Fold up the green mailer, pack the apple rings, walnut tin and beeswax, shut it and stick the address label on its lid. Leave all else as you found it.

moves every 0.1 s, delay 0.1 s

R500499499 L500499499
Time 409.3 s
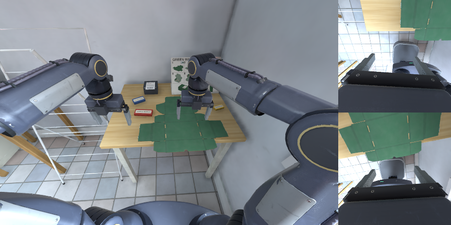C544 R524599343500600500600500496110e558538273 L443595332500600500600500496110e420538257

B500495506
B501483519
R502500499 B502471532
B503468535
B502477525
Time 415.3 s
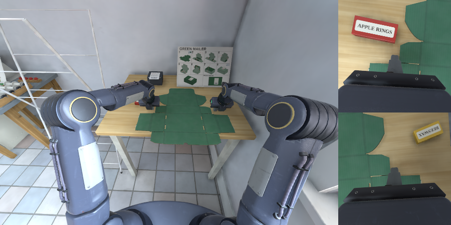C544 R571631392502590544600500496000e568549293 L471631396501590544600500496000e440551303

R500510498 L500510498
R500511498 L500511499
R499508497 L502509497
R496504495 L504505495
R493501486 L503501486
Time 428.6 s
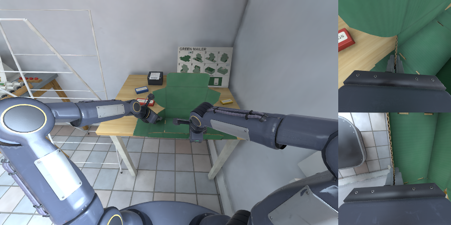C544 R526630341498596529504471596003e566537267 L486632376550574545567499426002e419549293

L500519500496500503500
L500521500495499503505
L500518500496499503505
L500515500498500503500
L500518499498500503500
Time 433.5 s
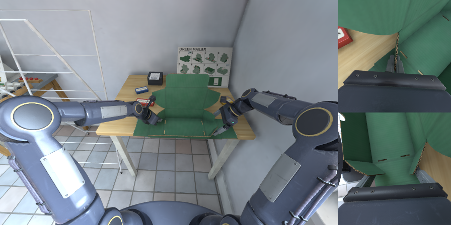C544 R558631360448585508515500599110e577547286 L485635376547576544568501426003e421550295

hold
hold
hold
hold
R499500501
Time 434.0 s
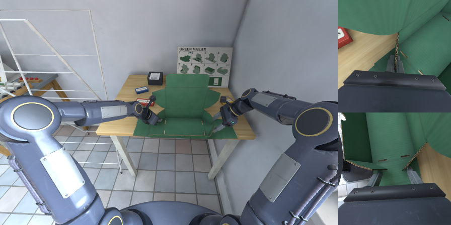C544 R558631360448585508515500599070e577547286 L485635376547576544568501426003e421550295

R493500500500498496500
R485500500499496492500
R478500500499494490500
R476500500499493489507
R476500500499495489500
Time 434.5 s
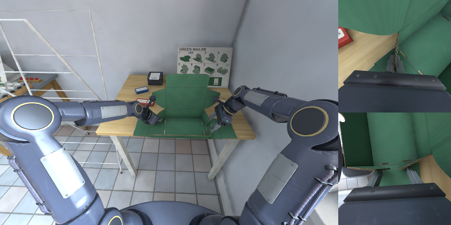C544 R552631360458590504509499600070e574546286 L485635376547576544568502426003e421550295

R477500500499497490515
R477501499499499491500
R477501499499500491521
R481500499500500492500
R483500499500500493510
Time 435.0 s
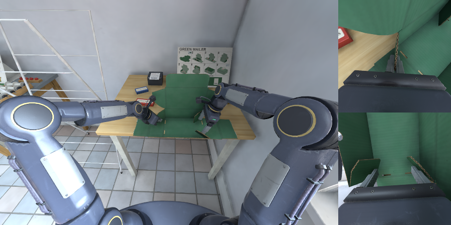C544 R541631359474597501505500600094e566544287 L485635376547576544568501426003e421550295

R486500500500500494500
R487500500499500495500
R492500500
R496501500500500499500
hold
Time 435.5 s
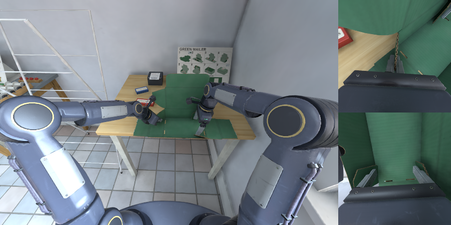C544 R535631359482598501505500600104e560544288 L485635376547577544568501426003e421550295

hold
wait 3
R500501501
hold
hold
hold
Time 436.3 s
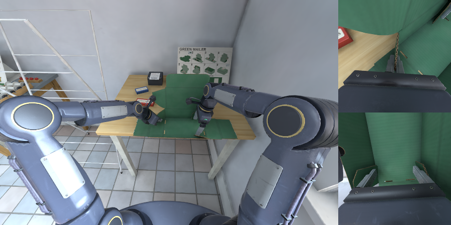C544 R535631359483598501505500600104e560544288 L485635376547577544568502426003e421550295

R510501503500499500490
R521501506500499500490
R534501505500499500471e507502501
R542500501500500500473
R546498493502500498500
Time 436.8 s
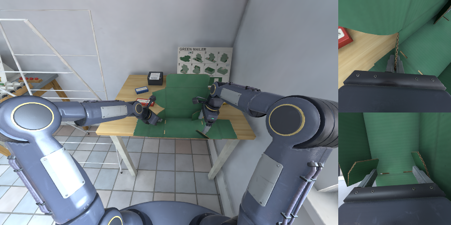C544 R543631360483598501504500600102e562544288 L485635376547577544568502426003e421550295

R544497484505500496500
R538495472509501493512
R531495463512501491525
R526500459513501491500
R525508459512501492504
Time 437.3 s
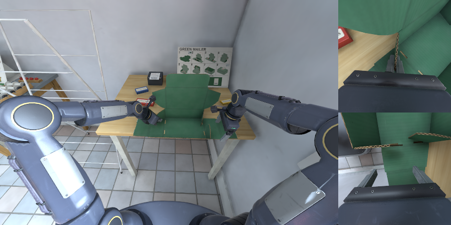C544 R564629350491599513504487599102e571539271 L485635376547577544568502426003e421550295

R523518460510501493500
R519526463508501494504
R517533466507502495500
R513536473506501497500
R508538484503500498500
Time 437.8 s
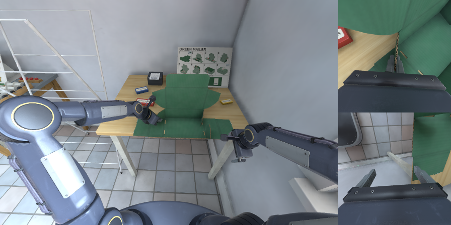C544 R576641328504595532504468595110e578538248 L485635376547577544568502426003e421550295

R504540494501500499500
R501533505
R501522511
R501511516
R500505516
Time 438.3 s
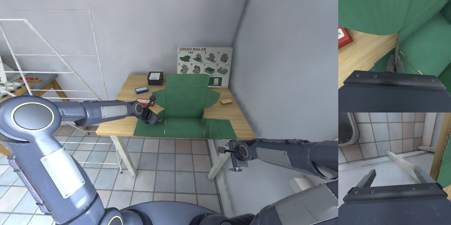C544 R578657328505594534504466594110e575538261 L485635376547577544568502426003e421550295

R500502511
hold
L500518499
hold
R500498500
R499489501502501499500
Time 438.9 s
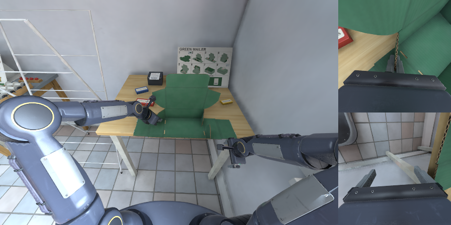C544 R578658331505594534504466594110e575539266 L485635376547577544568502426003e421550295

R499478502505501498500
R496468503508502497500
R492464503508502498500
R486464505508504499500
R482467506506506499500 L500518499497500503500
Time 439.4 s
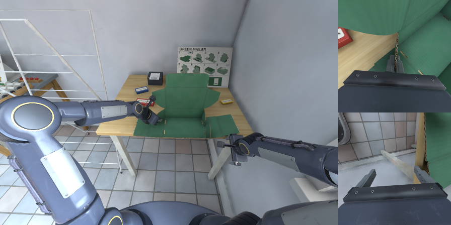C544 R576646332509590543505457590110e576538252 L485635376547576544568501426003e421550295

R476469506504510500500
R472473506501514501500
R471476507499517502500
R471478509497517503500
R472481510496517504500
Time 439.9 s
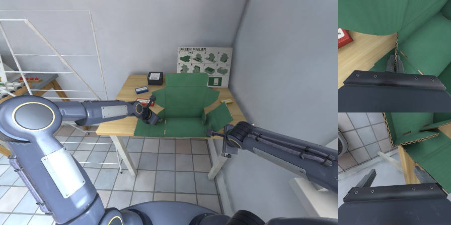C544 R564630334518588545523452585110e579539246 L485635376546577545568501427003e422550295

R472483512495516505500
R476486514494512505500
R482490517495507504500
R488493521495503504500
R494494523494500504500
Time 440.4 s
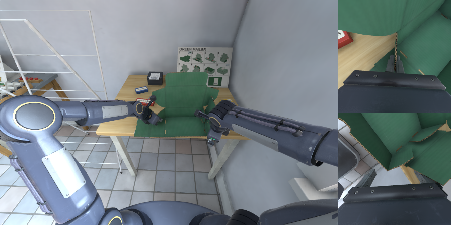C544 R552622340520592534546461579110e572537256 L486635377546577545569502427003e422549295

R497495524493498505500
R497495523493497504500
R496495520495494502500
R495495517499490500500
R493495511503487499500
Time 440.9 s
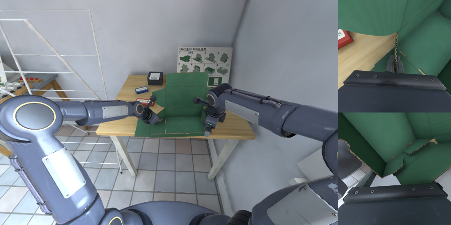C544 R550619351513596524546472585110e566537267 L486635377546577545569502427003e422549295

R492495507507485498500
R491495505508483497500
R490496503508483497500
R489496503506482499500
R485497503504482500500
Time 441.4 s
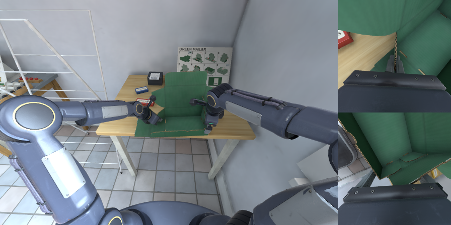C544 R547616355509593536521463590110e568537265 L485635377546576545569501427003e422549295

R480501503496487500500
R477506503488493501500e484502522
R477510503483497501500
R479511502481499501500
R481513501480499502500
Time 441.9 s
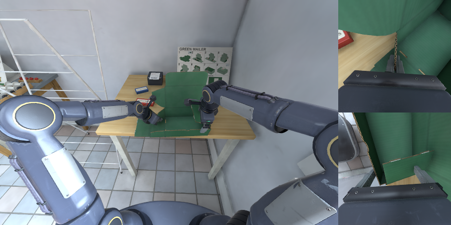C544 R538617356502596528504472596110e564538271 L486635377546577545569502427003e422549295

R484515500481500502500
R488518499485500501500
R494519499491500500500
R498513499495500500500
hold
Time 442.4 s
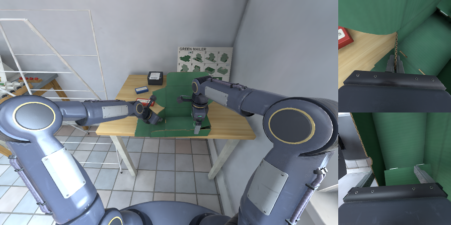C544 R532624356501600502504498600110e557542285 L486635376546577545569502427003e422549294

hold
R501502499
hold
hold
hold
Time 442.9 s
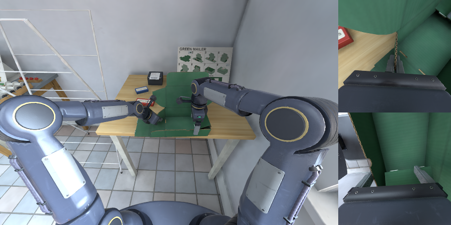C544 R531625356500600501504499600110e557543286 L486635377546577545569502427003e422549295

hold
hold
hold
hold
R504505500502499506500
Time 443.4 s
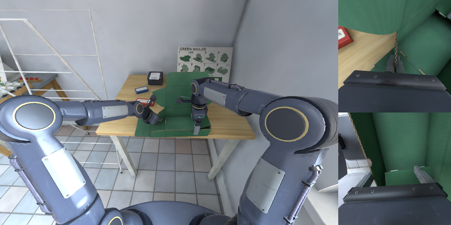C544 R531625356500600501504499600110e557543286 L486635377546577545569502427003e422549295

R508509501504497512500
R512511502506496516500
R512512503506497517500
R514514503505497516500
R514516501503498513500
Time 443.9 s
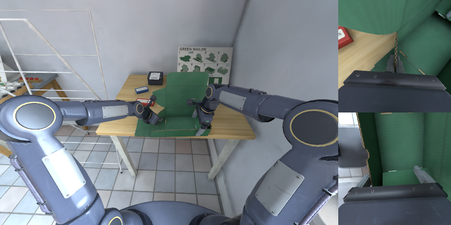C544 R534628358476597510497489599110e566542282 L486635377546576545568502427003e423549295

R514519500501501508500
R513523500
R515525500496504496500
R518526500495505490500 L498518497
R523526499493507485500
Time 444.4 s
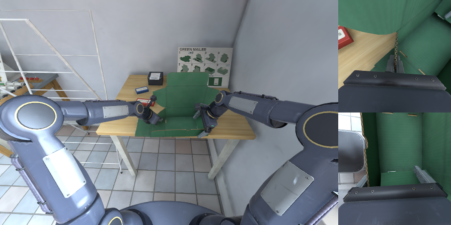C544 R537632359466593517494480598110e573543281 L486635377546576545568502427003e423549296

R528525500493508480500 L497518497
R532523500492509478500 L496518497
R535521500492511478500 L495518497
R535519501492512482500
R532518499492511487500
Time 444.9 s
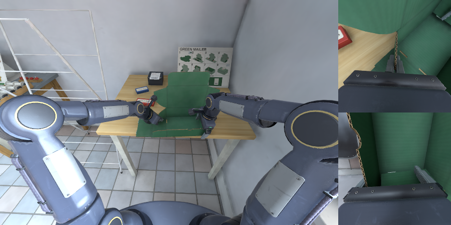C544 R542635359494598521490479597110e566542281 L487635377547576545568501427004e423550296

R529519500493511491500
R526521501
R523523502
R522524502
R521524502492510497500
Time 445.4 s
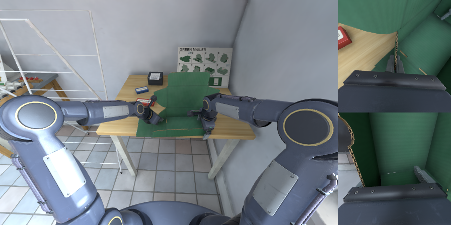C544 R545637360501598521490479597110e564542283 L487635377547576545568502427003e423550297

hold
R501502502500500500500 L501502502500500500500
hold
L501502502
hold
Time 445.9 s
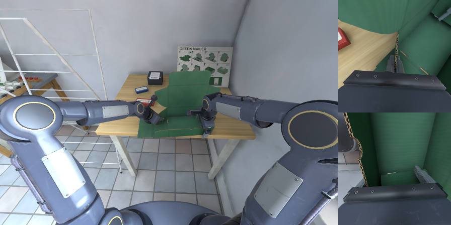C544 R542635360499597524486476596110e564541280 L488635376548575545567501426003e422550295

hold
hold
L494504500
L493506500
L492508500
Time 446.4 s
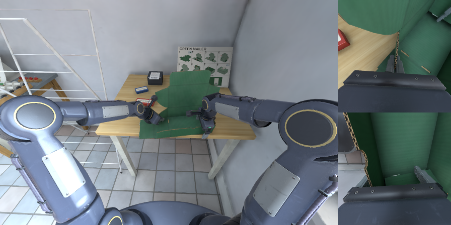C544 R543636360500597522487478597110e563541281 L489635376549575545567501426003e422550295

R508503497497504499500 L492511500
R509500493492503498500 L491513500499498502500
R510497488486502497500 L491514500
R512495485483501496500 L491515500
R514495484483499495500
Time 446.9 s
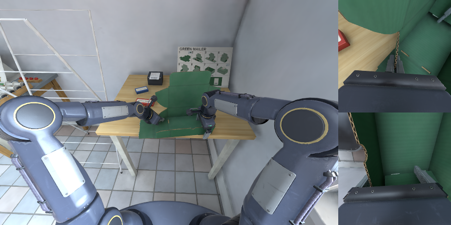C544 R543635358501599511485489598110e563542283 L489635377550574545566501425004e421551296

R516496488488492494500
R517497492495486494500
R519499495499482494500 L490515501498496503505
R520500497500481494500
R519500499501480494500
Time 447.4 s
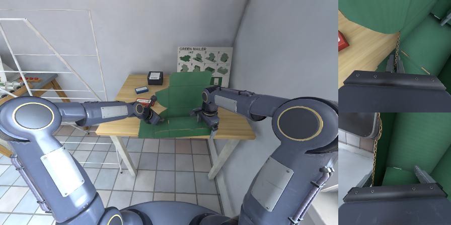C544 R548633355507600502458501591110e564543285 L489635376551574545565500424004e420551296

R518499500502480494500
R518499501503480494500
R517499502503480494500
R516499504504480494500
R515499504504479494491
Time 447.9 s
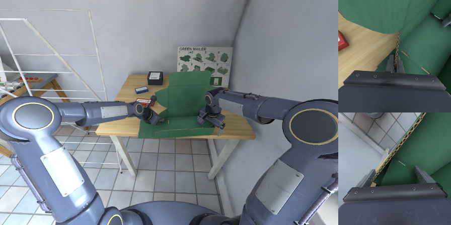C544 R553634357511599511425501566110e567543283 L489635376551574544566500424004e419551296

R512498505505480495500
R510498506506479496480
R507499508506479497500
R503499509506478497460
R501498508506478497500
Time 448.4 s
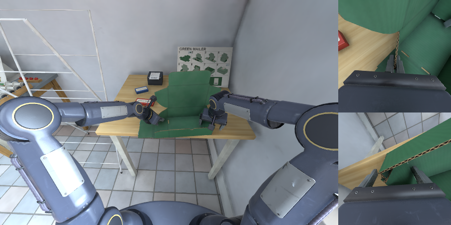C544 R555634362509596526405500531093e571542280 L489635376551573544566500425004e419552296

R502498507506479498466
R502498506505481499500
R502499505504485499500
R503499503503492499500
R504499501501497499500
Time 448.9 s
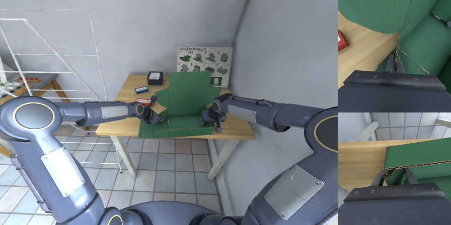C544 R552633365499593536400500497054e574543278 L488635377550574545566501425004e420551296

hold
hold
R504499499500501499488
R503499499500501499477
hold
R502499499500501499469
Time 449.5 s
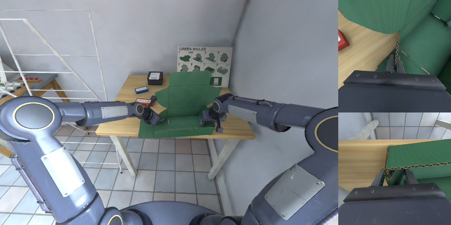C544 R552633366499593536400500496053e574543278 L488635377550574545566501425004e420551296

R503500499
R505500500501501499470
R509500500
R509500500500501498490
R510501500500501498490
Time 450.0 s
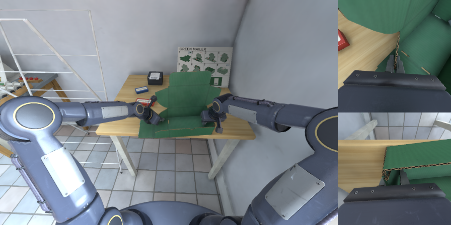C544 R552633366497593536400499495025e575543278 L489635377550574545566501425004e420551296

R508501499500501498490
R509501499500502498490
R509501499500502498490
R508500499500501498492
R507500499500501498492
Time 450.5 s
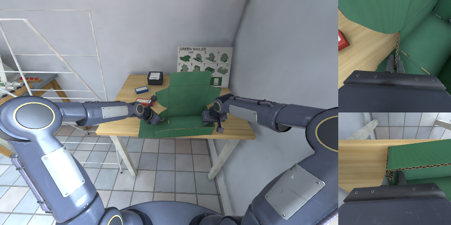C544 R553634366498593536400499495015e575543278 L488635377550574545566501425004e420551296

R507500499500501498493
R507500499500501499493
R506500499500501499494
R505500499500502499495
R505500499500502499495
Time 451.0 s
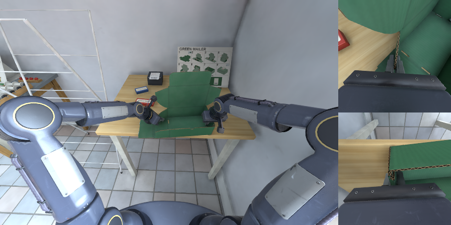C544 R553634366498593536400500494010e575543278 L488635377550574545566501425004e420551296

R505500499500502499495
hold
hold
hold
hold
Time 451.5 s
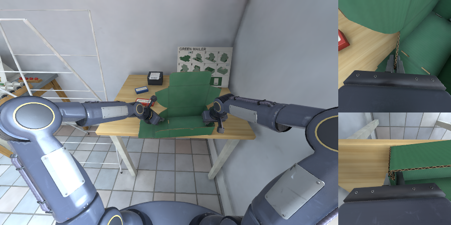C544 R553634366498593536400501494009e575543278 L488635377550574545566501425004e420551296

hold
hold
R504501499
R504503499
R505505498
R505507498
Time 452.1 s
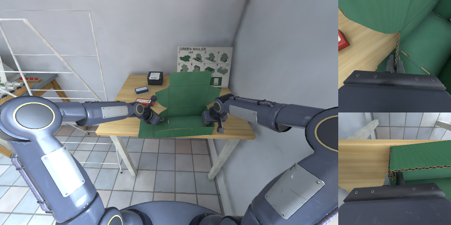C544 R553634366498593536400500494009e575543279 L488635377550574545566501425004e420551296

R505509498
R505511498
R505513498
R505515498
R505516498
hold
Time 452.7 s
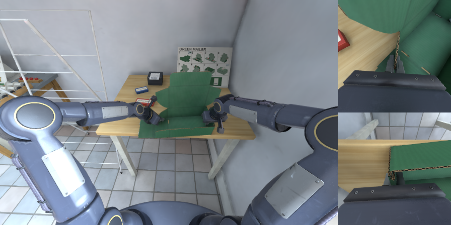C544 R554634366498593536400500494009e575544279 L488635377550574546566501425004e420551297

hold
R505516498500502499506
hold
R505517498
hold
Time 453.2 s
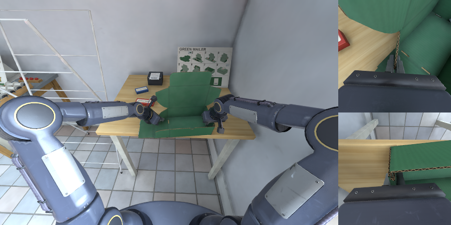C544 R554634366498593536400500494010e575544279 L489635377550574546566501425004e420551297

hold
R505517498
hold
hold
R505518498
